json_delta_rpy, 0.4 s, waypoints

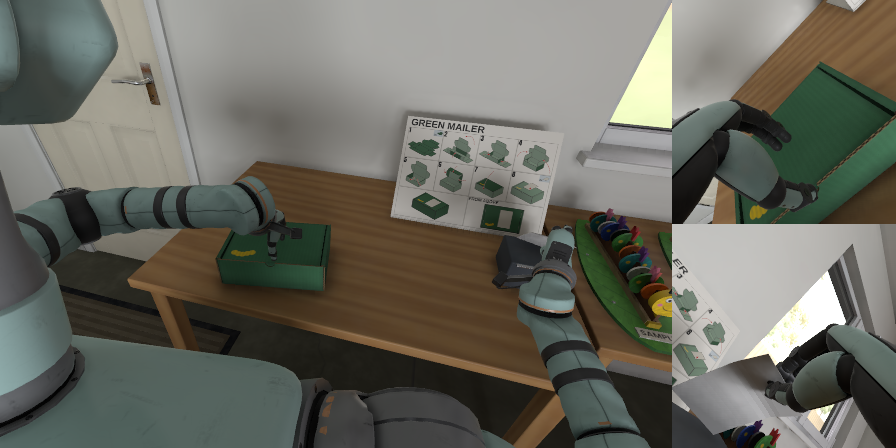R 597 -590 915, 79 -43 -44, 38 -21 90, 0, tips 13 35 104, 17 44 105, 3 44 105. L 529 -16 878, 7 0 -100, -100 -6 -7, 48, tips 13 -9 104, 18 -69 105, 4 -70 105. Base. Camera 10 -191 1323, 81 8 -58, 12 -99 3

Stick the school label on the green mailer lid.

{"right": {"position": {"x": 4.1, "y": -0.3, "z": 40.8}, "rotation": {"roll": 0.0, "pitch": -0.1, "yaw": 0.5}, "thumb": {"thumb_x": 0.0, "thumb_y": 5.0, "thumb_z": -2.1}, "index": {"index_x": -0.2, "index_y": -4.3, "index_z": -2.1}, "middle": {"middle_x": 0.3, "middle_y": -2.1, "middle_z": -1.4}}, "left": {"position": {"x": 0.6, "y": 0.0, "z": -0.8}, "rotation": {"roll": 0.0, "pitch": -0.7, "yaw": 0.0}, "grip": 0.60, "thumb": {"thumb_x": 0.0, "thumb_y": -0.2, "thumb_z": 0.0}, "index": {"index_x": 0.0, "index_y": 0.3, "index_z": 0.0}, "middle": {"middle_x": 0.0, "middle_y": 0.2, "middle_z": 0.0}}, "base": {"forward": -0.6, "left": 0.4, "turn_left": 0.0}}
